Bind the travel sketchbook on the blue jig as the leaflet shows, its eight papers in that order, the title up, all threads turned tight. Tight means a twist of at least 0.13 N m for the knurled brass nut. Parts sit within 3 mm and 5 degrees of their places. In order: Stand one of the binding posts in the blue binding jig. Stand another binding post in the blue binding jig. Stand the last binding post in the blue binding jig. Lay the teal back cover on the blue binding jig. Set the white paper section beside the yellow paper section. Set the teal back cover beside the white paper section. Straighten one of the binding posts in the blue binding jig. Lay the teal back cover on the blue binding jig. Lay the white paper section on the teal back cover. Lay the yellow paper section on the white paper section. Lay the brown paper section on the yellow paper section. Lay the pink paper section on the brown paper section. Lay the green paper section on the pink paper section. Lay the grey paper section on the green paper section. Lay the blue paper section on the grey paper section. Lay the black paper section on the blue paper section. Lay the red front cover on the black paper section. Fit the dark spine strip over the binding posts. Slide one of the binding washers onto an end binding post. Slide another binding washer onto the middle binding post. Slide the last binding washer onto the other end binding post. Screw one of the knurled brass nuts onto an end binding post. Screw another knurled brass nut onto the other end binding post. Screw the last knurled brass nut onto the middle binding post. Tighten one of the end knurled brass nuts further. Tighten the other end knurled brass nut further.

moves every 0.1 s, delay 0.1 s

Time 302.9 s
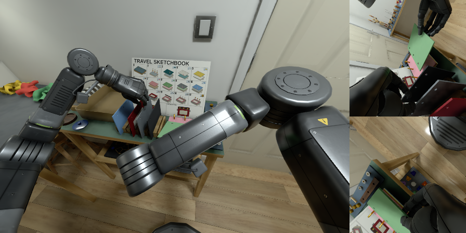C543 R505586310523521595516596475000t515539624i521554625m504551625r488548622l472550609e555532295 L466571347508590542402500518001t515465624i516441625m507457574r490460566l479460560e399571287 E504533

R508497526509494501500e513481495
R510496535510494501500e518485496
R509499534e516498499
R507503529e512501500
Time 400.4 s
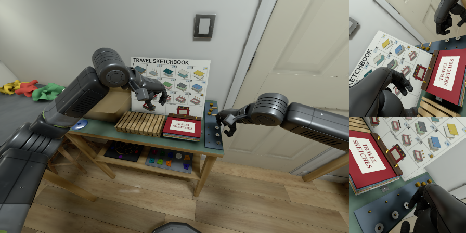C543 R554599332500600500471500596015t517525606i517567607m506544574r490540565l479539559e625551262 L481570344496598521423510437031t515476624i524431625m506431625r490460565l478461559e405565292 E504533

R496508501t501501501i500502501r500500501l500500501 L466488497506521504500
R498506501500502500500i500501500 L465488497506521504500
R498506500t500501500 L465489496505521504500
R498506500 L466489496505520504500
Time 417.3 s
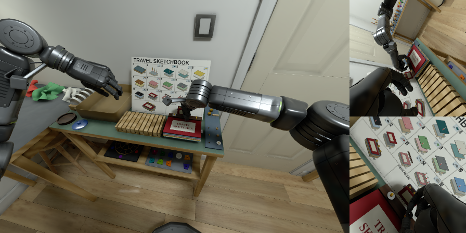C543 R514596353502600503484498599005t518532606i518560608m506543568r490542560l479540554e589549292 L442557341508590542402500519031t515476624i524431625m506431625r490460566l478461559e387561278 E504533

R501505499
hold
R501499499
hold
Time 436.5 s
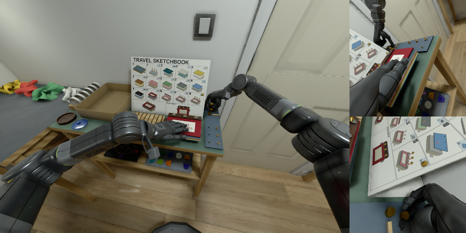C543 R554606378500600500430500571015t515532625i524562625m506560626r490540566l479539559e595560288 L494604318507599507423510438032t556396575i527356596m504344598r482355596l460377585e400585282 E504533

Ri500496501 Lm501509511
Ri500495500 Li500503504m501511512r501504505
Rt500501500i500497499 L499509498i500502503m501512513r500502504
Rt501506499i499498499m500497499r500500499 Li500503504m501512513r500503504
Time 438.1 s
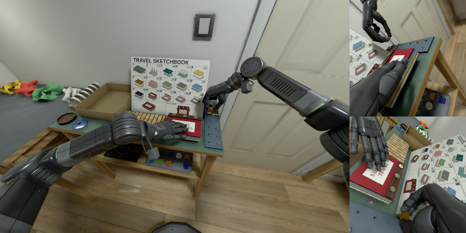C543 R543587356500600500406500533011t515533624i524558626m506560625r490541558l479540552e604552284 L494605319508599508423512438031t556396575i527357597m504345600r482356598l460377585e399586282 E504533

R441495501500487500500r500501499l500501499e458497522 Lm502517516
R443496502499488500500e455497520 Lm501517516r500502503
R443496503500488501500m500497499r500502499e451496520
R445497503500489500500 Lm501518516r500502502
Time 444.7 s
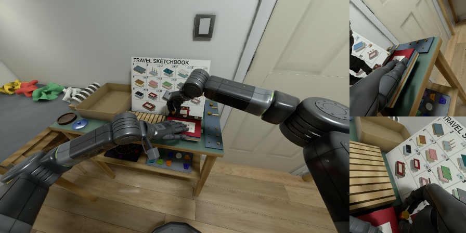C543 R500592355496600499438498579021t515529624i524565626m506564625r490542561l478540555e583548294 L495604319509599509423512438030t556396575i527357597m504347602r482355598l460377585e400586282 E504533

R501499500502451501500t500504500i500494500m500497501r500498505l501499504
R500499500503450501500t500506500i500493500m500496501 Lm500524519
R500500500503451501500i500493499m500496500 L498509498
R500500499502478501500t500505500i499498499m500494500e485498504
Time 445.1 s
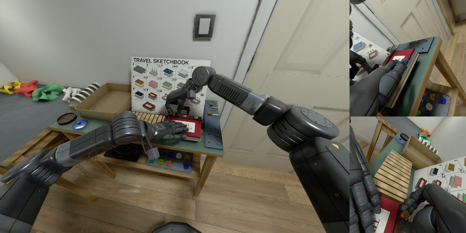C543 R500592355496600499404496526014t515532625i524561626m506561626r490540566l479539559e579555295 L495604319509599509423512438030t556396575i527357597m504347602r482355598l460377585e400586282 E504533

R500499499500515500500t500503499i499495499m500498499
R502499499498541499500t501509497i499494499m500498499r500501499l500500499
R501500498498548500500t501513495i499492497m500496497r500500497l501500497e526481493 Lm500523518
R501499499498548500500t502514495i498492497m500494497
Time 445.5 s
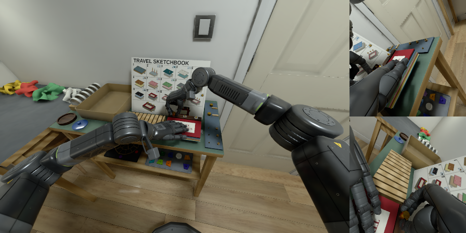C543 R500592355496600499410497543012t514533624i524560626m506561626r490540565l479539559e580554295 L495604319509599508422512438030t556396575i527357597m504347602r482355598l460377585e400586282 E504533

R500499499498547500500t503513496m500493497r500500497e506484498 Lm501522518
R500499499498549500500r500500497l501500497e494502502 Lm501523519
R500499499498552501500i498491497e485509505 Lm500523519
R500499500498557501500r500500497
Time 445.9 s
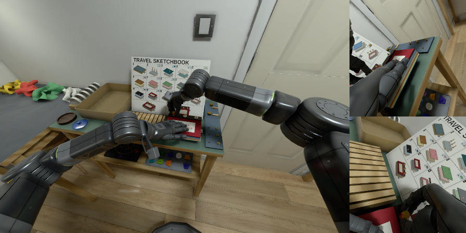C543 R500592355496600499452499588011t514534624i524560626m506560625r490540561l479539555e583548294 L495604319509599508423512438030t556396575i527357597m505347602r482355598l460377585e400586282 E504533

R500499500497560500500r500501497l500500498
R499499500497563499500t503511497i499492498m499495498e449488509
R500499500497564499500t502508498i499495499m500497499r500500499e442486507
R500499500497564500500t500502500i500499500m500499500r500499501l500500501
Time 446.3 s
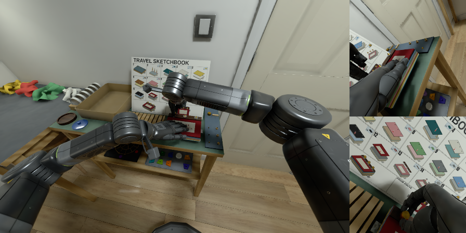C543 R500592355495600499527502596011t514533624i524559626m506559625r490541558l479539553e571548297 L495604319509599508423512438030t556396575i527357597m504347602r482355598l460377585e400585282 E504533

R500499499498550500500t500500499i500501500m500501500 Lm500523519
R500499499499508500500t500500499i500502500m500502500e492498499
R501499499501467500500t501499500i500503500m500502500r500500501
R503499499502443500500t501498500i500503500m500503500
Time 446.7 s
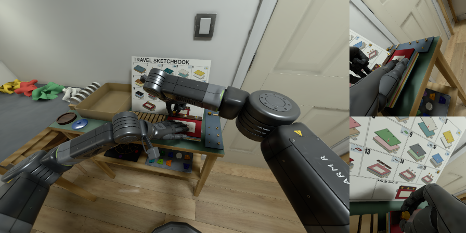C543 R500592355495600500564503577015t514532624i524561626m506561625r491540560l479539554e555546297 L495604318509599508422512438030t556396575i527357597m505347602r482355598l460377585e401585282 E504533

R502500499503437500500t500497500i500504500m500503500e558505494
R501500499503436501500t500498500
R500499499503438501500r500500502l500500502
R501499499503441501500r500501504e534509492 L498510498m501522519
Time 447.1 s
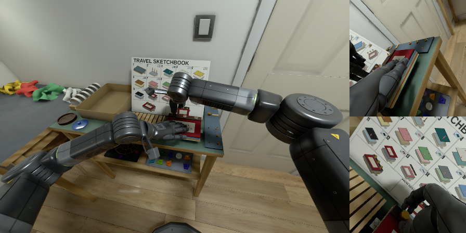C543 R500593355496600499489501599021t514529624i524565626m506565625r491540560l479539554e574547296 L495604319509599508423512438030t556396575i527357597m504347602r482355598l460377585e400586282 E504533

R501499500503446501500t501500500i499500499
R501499501503449501500r499501503l500500502
R500499501502451502500r499500502
R500499500502452501500t500504500i500496500m500496500r500500502l500500503
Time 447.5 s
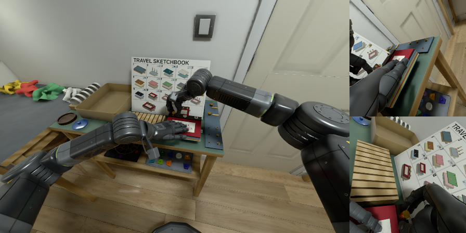C543 R500592355496600499428498569021t515529624i523565625m506565625r490541564l479539557e584551294 L495604319509599508423512438030t556396575i527357597m504346602r482355598l460377585e400586282 E504533

R500499500503450501500t500505500m500495500
R501499500503450501500t500505500i500496500m500495500r500500501
R500499500502474501500t500505500i500495500m500494500e482498505
R500499499500511500500t500502499i500499499m500498499
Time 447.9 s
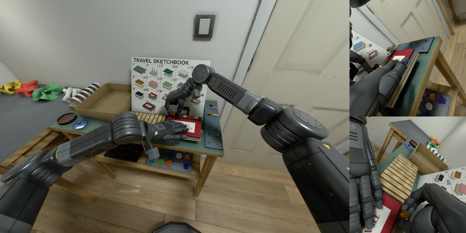C543 R500592355495600499401495513014t515532625i524562626m506561626r490540566l478539559e576557296 L495604319509599508423512438030t556396575i527357597m504347602r482355598l460377585e400586282 E504533

R502499499499539499500t500507498i500497499m500498499r500500498l501500499
R502500498498548500500t501510497i499497499m500497498r500500497l501500497e528482492
R501499499498548501500t501510497i499496499m500495498
R500499499498547501500t502510497i499495498m500494497r500500497l501500497e506483498
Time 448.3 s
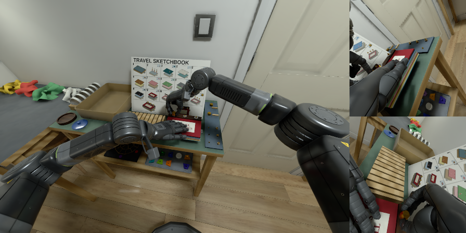C543 R500592355496600500417497555012t514534624i524561625m506560626r490540564l479539557e582553294 L495604319509599508423512438030t556396575i527357597m504347602r482355598l460377585e400586282 E504533

R499500499498549500500t502511496i499494498r500500497l501501498e495501502
R499499500497551500500m499494497l501501498e483509506
R499499500497556500500r500500497l500500498
R500498500497560500500l500500498
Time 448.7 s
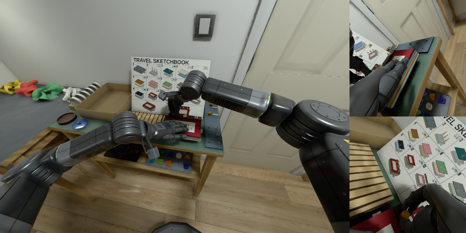C543 R500592355495600499466499594012t515534624i524561625m506560625r490540561l479540554e582550294 L495604318509599508423512438030t556396575i527357597m504347602r482355598l460377585e400585282 E504533

R500499499497562500500e452489509
R500499500497564500500t502508498i499496499m500496499r500500499e444487507
R500499500497564499500t500502500i500499500m500499500r500500501
R500498499497558499500t500499500i500501500m500501500l500500501
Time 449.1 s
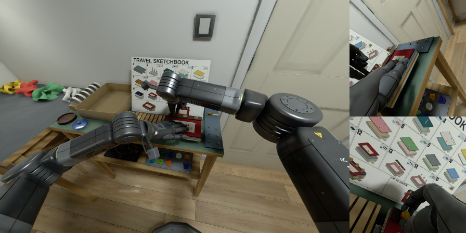C543 R500592355494600500545503589012t514533624i524560625m506559625r490540559l479540553e566547297 L495604318509599508423512438030t556396575i527357597m504347602r482355598l460377585e400585282 E504533

R500499498498538499500i500502500m500502500
Rt501499500i500503500m500502500
R502499499499504500500t501499500i500503500m500502500
R501499499i500502500 Lm500523519
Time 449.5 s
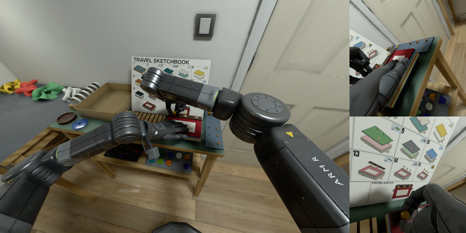C543 R500592355495600500578503562016t514531624i524563625m506562625r490540560l479540554e550547297 L495604318509599508423512438030t556396575i527357597m505346602r482355598l460377585e400585282 E504533

hold
hold
Rt500499500m500501500r500500502l500500502
R501499500500495500500r500501503
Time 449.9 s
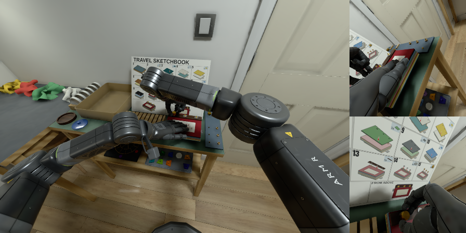C543 R500592355495600500579504562018t515531624i524564625m506563625r490540560l479540554e550547297 L495604318509599508423512438030t556396575i527357597m505347602r482355598l460377585e400585282 E504533

R502499500501475500500m500501500r500501503e527496501
R502499500503454500500t500499500r500500503l500500502
R502499499503440500500
R501500498503437501500r500500502l500500502e559504495
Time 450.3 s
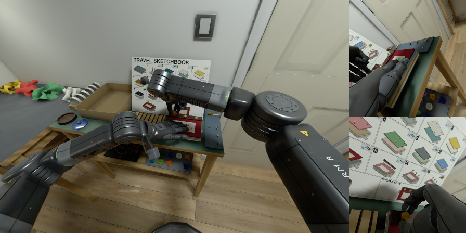C543 R500592355496600500550502586020t515530624i524564625m506564625r490540564l478540557e558546298 L495604318509599508423512438030t556396575i527357597m505347602r482355598l460377585e400585282 E504533

R501500499503437501500l500500502
R501499499503438501500
R501499500503442501500e533510492 Lm500522518
R501499500503446501500
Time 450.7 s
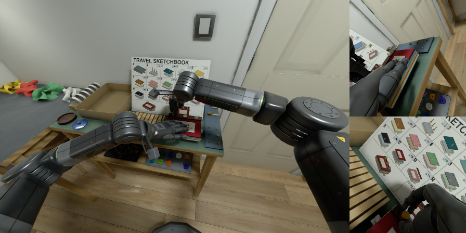C543 R500592355496600499472500596020t514529624i524564625m506564625r490541566l478540559e578549295 L495604319509599509423512438030t556396575i527357597m504347602r482355598l460377585e400585282 E504533

R501499501503449501500l501499501
R501500500502450501500
R500500500502451501500t501502500i500498500m501497500
R500499500502450501500t501505500i500496500m501495500
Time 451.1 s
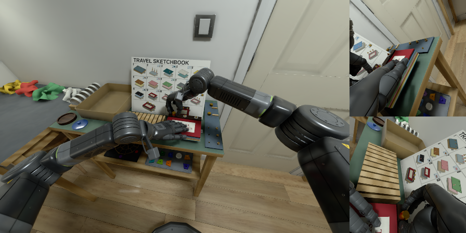C543 R500592355496600499419497558020t515529624i524564625m506564625r490541566l479539560e583554294 L495604319509599508423512438030t556396575i527357597m504347602r482355598l460377585e400586282 E504533

R500499500503449500500e466506508
R500499499502471501500t500504500i500496500e480497505 Lm501521518
R500499499501507500500t500502499i500499499
R502499499499537500500t500507498i499498499m499497498r500500499l500501498
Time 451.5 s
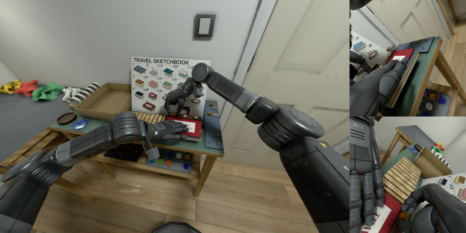C543 R500592355495600499401495513014t515532625i524561625m507560626r490541566l479539560e574557296 L495604318509599508423512438030t556396575i527357597m505347602r482355598l460377585e400586282 E504533

R501499499498548500500t501512496i499496498m499494497r500500497l500500497e529483493
R500499499498548500500t501512496i499495498l501500497
R500499499498547500500i499494499r500500497l501500497e507483498
R500499499498548500500i499494499m500494498r500500497e497499501
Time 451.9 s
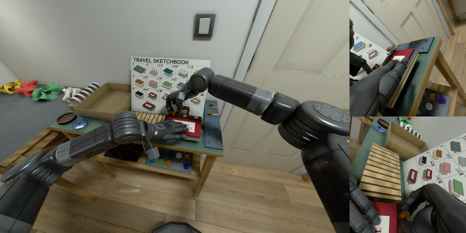C543 R500592355496600500425497566011t515534624i524561625m506560625r491541563l479539557e583550294 L495604318509599508423512438030t556396575i527357597m504347602r482355598l460377585e400585282 E504533

R500499499498550501500l500500498
R499499500497555501500r499500497l500500498
R499499500497560500500
R499499500497563499500r500501497l500501498
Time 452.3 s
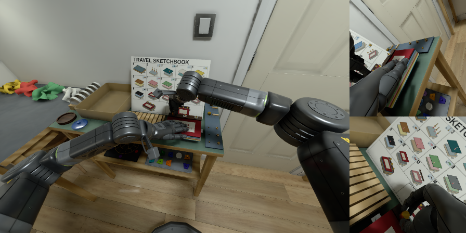C543 R500592355495600499483500599011t514534624i524560625m506560625r490540560l479539554e580549295 L495604318509599508423512438030t556396575i527357597m504347602r482355598l460377585e400585282 E504533

R500499500497563499500t502508498i499496499m500496499
R500499500497564500500t501503499i500499499m500499499r500500501l501500500
R500499499497556500500t501500500i500501500m500501500l500499501e442493500
R500499499499518499500t500499500i500502500m500502500e481487498
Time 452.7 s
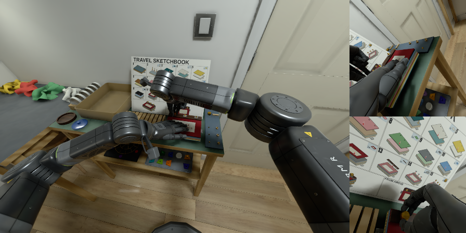C543 R500592355495600500560503580013t514532624i524560625m506560625r490541559l479540553e561547298 L495604318509599508423512438030t556396575i527357597m504346602r482355598l460377585e400585282 E504533

R501499499501475499500t501499500i500503500m500502500
R503500499502446500500t500498500i500503500m500502500
R503499499502438501500
R501499499502437500500 Lm500522519
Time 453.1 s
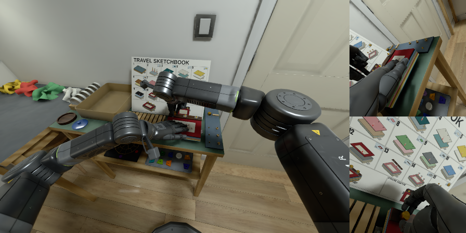C543 R500592355495600500533502594018t514531624i524563625m506563625r490540560l478539554e563545297 L495604318509599508423512438030t556396575i527357597m504346602r482355598l460377585e400585282 E504533

R500499499503438500500m500502500r500500502l501500502
R500499499503441501500t501500500r500500504l501500503
R501499500503446502500t501499500r500500504l500500503e525514493
R502499501502449501500r500500504l500500503
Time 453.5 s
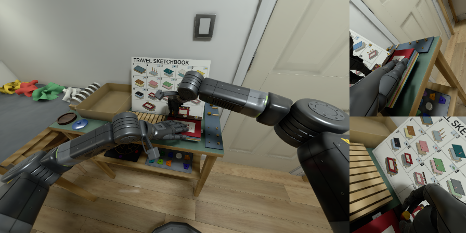C543 R500592355496600499457499590020t515530624i524564625m506565625r490540562l479539556e580550295 L495604318509599508423512438030t556396575i527357597m504346602r482355598l460377585e400585282 E504533

R501499501502451501500r500500502l500500503
R500499500502451501500t500501500i500498500m500498500r500500502
R500500500502450501500t500504500i500496500m500495500
R501500500503449501500i500496500m500495500
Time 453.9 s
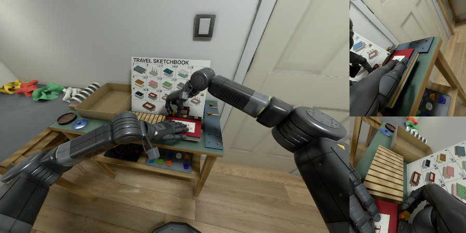C543 R500592355496600499411497546019t515530624i524563625m506564625r490540565l479539559e582555294 L495604319509599508423512438030t556396575i527357597m504346602r482355598l460377585e400585282 E504533

R500499499t500504500i500496500m500495500e478500505 Lm501522519
R500500499501504500500t500499500i499500500m500499500e506493499
R501499499499535499500t500504499i499498499m500499499e528487494 Lm500523519
R502499499498548500500t501510497i499496499m500497498r500500497l500501498
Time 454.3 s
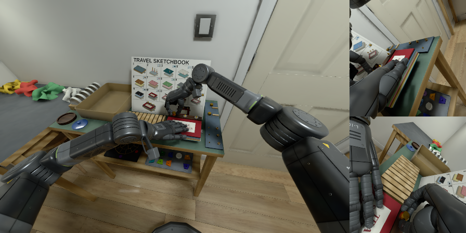C543 R500592355496600500403496523015t515531624i524561625m506560626r490540566l479539559e576556296 L495604318509599508423512438030t556396575i527357597m505346602r482355598l460377585e400585282 E504533

R501499499498548501500t501513496i499494498m500495497l501500497
R500499499498548501500m500494497r500500497l501501497e508484497
R500499499498548500500i499493498m499493498r500500497l501501498e498490500
R500498499497550500500r500500497l500500498
